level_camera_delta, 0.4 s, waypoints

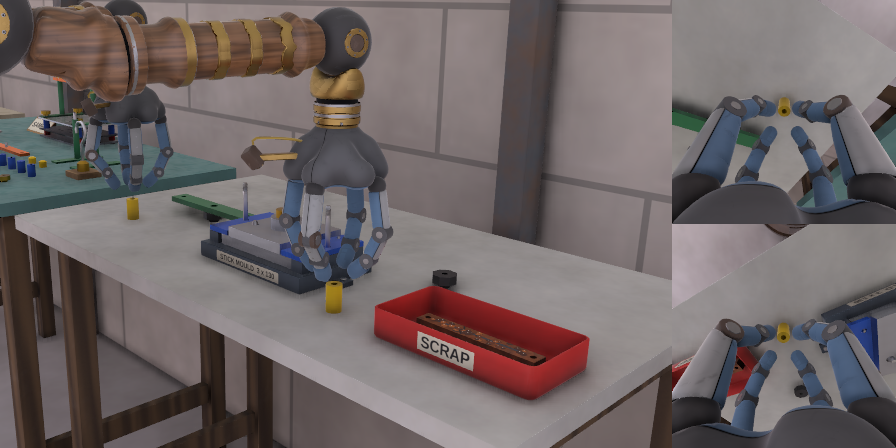R 5 322 976, 0 100 0, 44 0 90, 40, tips 0 -30 179, 30 0 179, 0 29 179, -30 0 179. L -373 315 1417, 0 100 -1, -91 0 -40, 40, tips 0 30 179, 29 0 179, 0 -29 179, -29 0 179. Camera 392, 1 27 96, 100 -2 0

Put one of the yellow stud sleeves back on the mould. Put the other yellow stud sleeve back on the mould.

R501519499500500500501t500501501i500500500m500500500r500500500 L499535500501500500499i500500500m500500500r499500500
